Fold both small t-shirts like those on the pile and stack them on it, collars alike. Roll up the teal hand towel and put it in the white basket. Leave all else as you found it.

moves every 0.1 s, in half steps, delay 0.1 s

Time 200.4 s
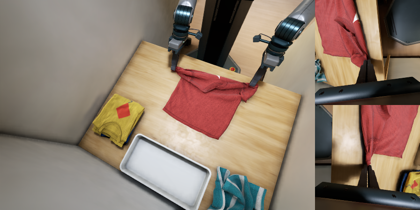C569 R496696370481590462459457420009e532632477 L591696341480590462542543580002e663629426

R495488496
R496482505
R499472512
R500464516
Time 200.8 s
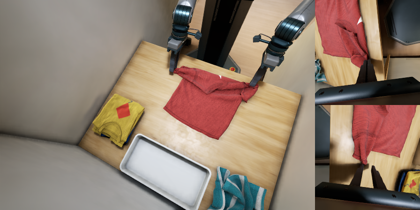C569 R495694369481590462459457420030e532632476 L591696340481591462542542580002e663629426

R502464517
R502468514
R505478507502502497500
R511488496505502497503e496508482
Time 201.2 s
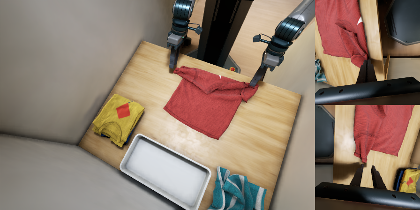C569 R496689371481590462459457420030e532631478 L591696341480591462542543580002e663629426

R521496483511506493500e499516459
R531502471514508488500e492524438
R539504460520510485503e486530418
R546506455524512483506e478534402
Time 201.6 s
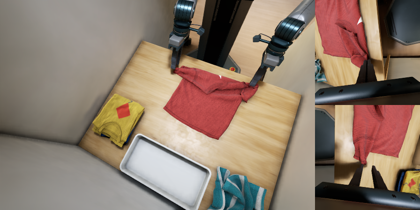C569 R498688370482592466456462419033e532633474 L591696341480591462542543580002e663629426

R552506449526514483500e465536389
R556506448528516481500e457534383
R556506448528516481500e457528380
R553504448528516481504e461520381
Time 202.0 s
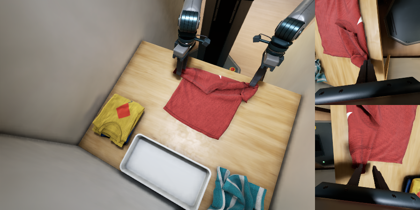C569 R507689361490598481446479419039e528638458 L591696340480591462542542580002e663629426

R550502453526514483500e466514387
R545502459524512486500e471508401 L499500502
R535502469519510489500e482504422
R524500478513506493500
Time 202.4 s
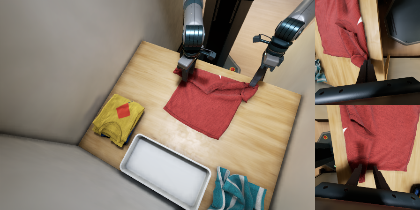C569 R515690354497600495439495421043e522641441 L591696340481591462542542580002e663629426

R514500488
hold
hold
hold
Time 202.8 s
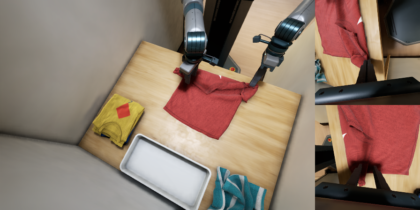C569 R517690351500600500437500422043e522641434 L591696340480591462542542580002e663629426

hold
R502502501
R504508501500502500497
R508518499e496500499
R511526499500500500497e490502500
R514532498500500500500e489502501
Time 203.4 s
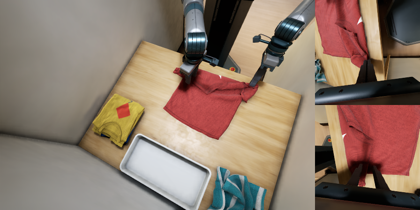C569 R518691351500600500437500423040e522641434 L591696340480591462542542580002e663629426

R515534497
R512532497
R511528499
R507522501
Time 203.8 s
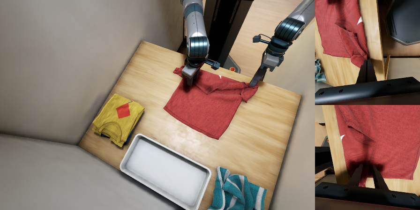C569 R520696350500600500437500423037e521641434 L591696340481591462542542580002e663629426

R504518501498500499497
R502512501500500500497
R499510502
R499506502500500500500
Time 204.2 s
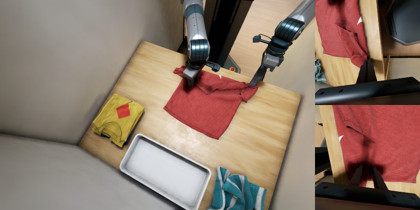C569 R521700350500600500437500423034e521641434 L591696340480591462542542580002e663629426

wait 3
L499498502
hold
hold
R500500503500500500495
R502500507500500500490
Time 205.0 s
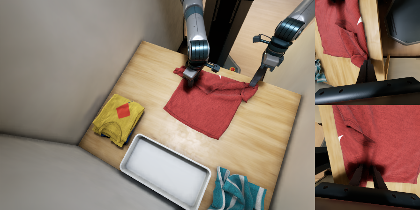C569 R521700350500600500437500423034e521641434 L591696340480591462542542580002e663629426

R504500508
R504502508499500502493
R505502509
R505502509500500500494
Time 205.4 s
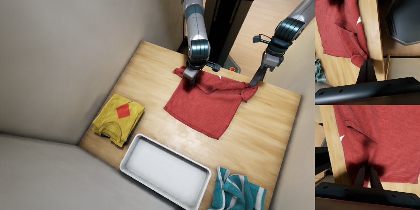C569 R522700351500600500437500423017e521641435 L591696340480591462542542580002e663629426

R507502511
R505502509498500499497
R505502509
R504502511500500500495
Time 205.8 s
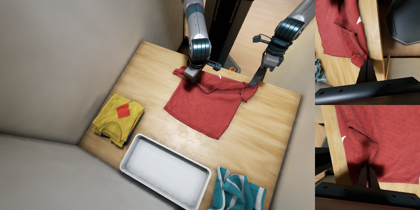C569 R523700352500600500437500423006e521641436 L591696340480591462542542580002e663629426

R504502511
R504502511
hold
hold
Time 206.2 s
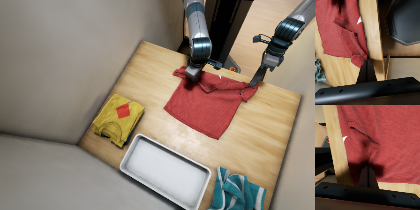C569 R523700353500600500437500422002e522641437 L591696340480591462542542580002e663629426

hold
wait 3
R501494506497500500500
R503488510496500502500
R505476517491500505500
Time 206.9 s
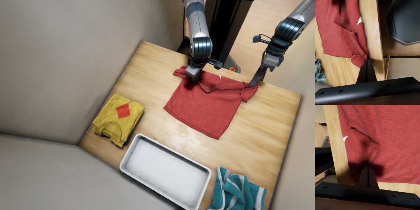C569 R524700353500600500437500422002e522641437 L591696340480591462542542580002e663629426

R507464521487500507500
R510456523484500508500
R510454523484500508500
R510460520487500507500
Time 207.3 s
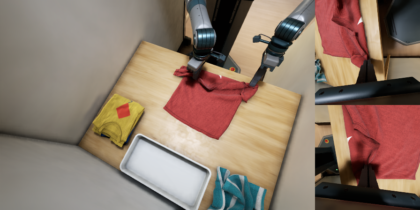C569 R525696355497600494437494423002e523641443 L591696340480591462542542580002e663629426

R508468516491500505500
R504480511
hold
hold
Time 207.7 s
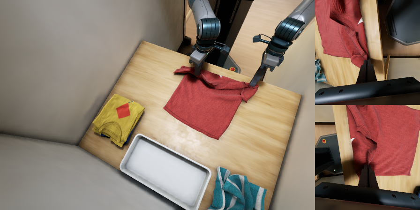C569 R526690358494599488437487423002e524640449 L591696340480591462542542580002e663629426

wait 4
R496494499496500502500 L497494498
R494490498493500502500 L494488495
R489480494491498505500 L487476487497500500500
R485470490487496507500 L480466480496500502500
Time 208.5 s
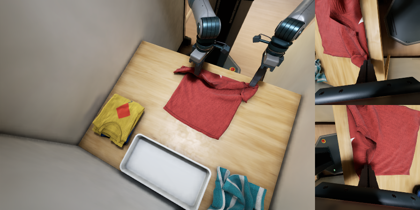C569 R526690358493599487437486423002e524640449 L591696340481591462542542580002e663629426

R478458486483496509500 L475452470493500502500
R474448482480494512500 L470442461492500504500
R470438479477494513500e485500516 L465432454491500505500
R466432476475492516500 L461426449489500507500
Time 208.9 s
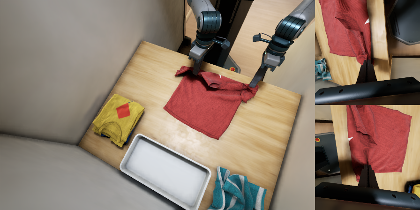C569 R523685356489597479440477424002e522640451 L587690336480589460541545579002e661631423

R463426473472492516500 L458418444489500507500
R462422470471492518500 L454414441488500506500e459524452
R459418468472492519500 L452410437488500506500e452526447
R460416466472492519500 L451408436487500507500
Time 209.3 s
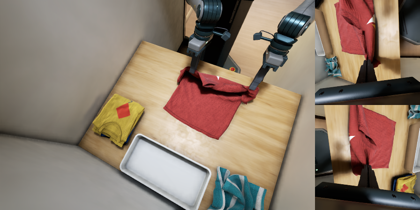C569 R518674352483592466445462425002e518641454 L582678328477586455539551577002e657634417

R460414464474494517500 L452408435487500507500
R460416461475494519500 L455410434487500507500
R462418460478494516500 L457414435488500506500
R464422462480494515500 L460416438488500506500
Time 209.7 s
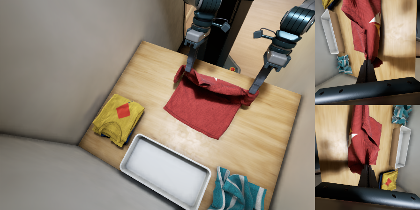C569 R512661346476585453452448429002e514641453 L574664317474582449537557573002e649638407

R465424457483494512500 L460420438489500504500e447514428
R465424454486496512500 L462420438488500506500e445510427
R462420448487496510500 L461418434488500506500e444508423
R459418442487496510500 L459416430488500506500e443502414
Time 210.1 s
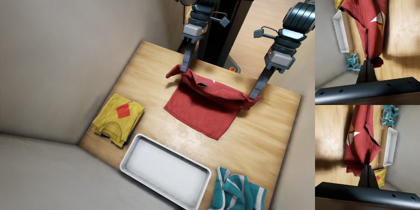C569 R507651341472579445458439433002e510642447 L569654309472579445536561570002e642640396

R457414435487496510500 L457412425488500506500e440498408
R454410429487496510500 L455410421488500506500e438492404
R451406423487496507500 L452408419488500506500e435488401
R450404421487496507500 L451406416487500507500e435482398
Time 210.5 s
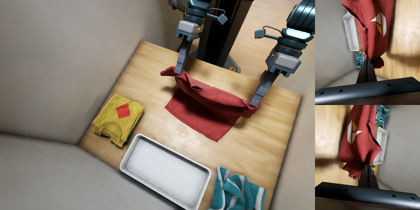C569 R500637330469573439463432437002e506642434 L562640296469574440534567566002e633640382

R447404418487496507500 L451406416487500507500e436476399
R449402417487496507500 L451404416487500507500e437472402
R447402415488498509500 L453406415487500507500e438466404
R450404415489498507500 L454406416488500506500e440464408
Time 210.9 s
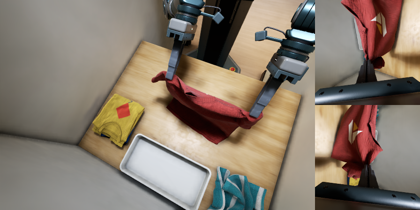C569 R493623317468568434467427441002e501640417 L554626283467569436532572562002e623637367

R451408416489498507500 L454410419488500506500
R452412419489498507500 L456414423488500506500
R454416423489498504500 L460420428488500506500
R456420430489498504500 L462424432488500506500
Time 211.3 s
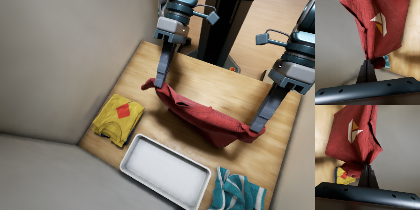C569 R485609304466563430470423444002e495635400 L547612270465565432530576557002e614631353

R461428436492498504500 L466430440491500505500
R464436442492498504500 L469436445491500505500
R471444449 L473446453
R475452457493498502500 L480454461493500502500
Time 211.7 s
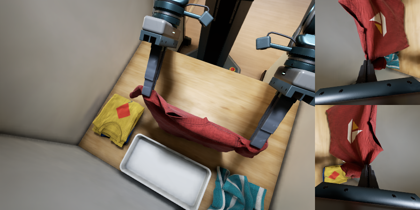C569 R479599294466560428472420447002e490628388 L542603261463561429528580554002e609625343

R481464470 L484466472e476480476
R488474480 L489474481496500502500
R492484491
R497490498499500502500
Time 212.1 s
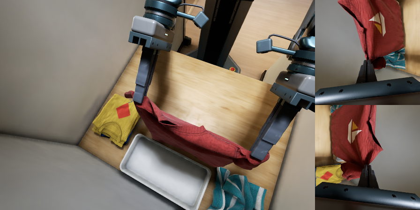C569 R475592287466558426473418449002e488625382 L539596254463558428527581552002e605622339

hold
hold
hold
hold
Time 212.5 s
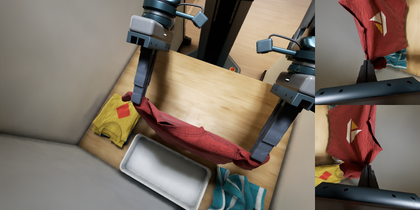C569 R475591286466557426474418449002e487624381 L538595253462557427526582551002e604622339

hold
hold
R502496504 L502496504
hold
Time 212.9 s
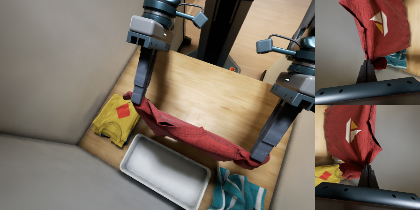C569 R475592286466557426474418449002e487624381 L538595253462557427526582551002e604622339

hold
hold
R500498503
hold
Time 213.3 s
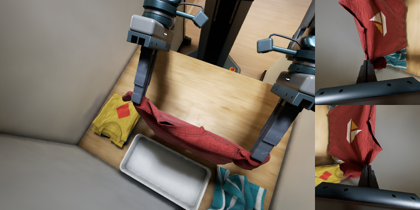C569 R475591286466557426474418449002e487624381 L538595254462557427526582551002e605622339

hold
hold
hold
hold
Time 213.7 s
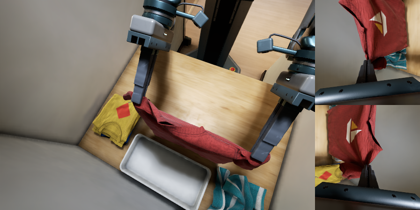C569 R475591286466557426474418449002e487624381 L538595254462557427526582551002e605622339

hold
hold
hold
hold
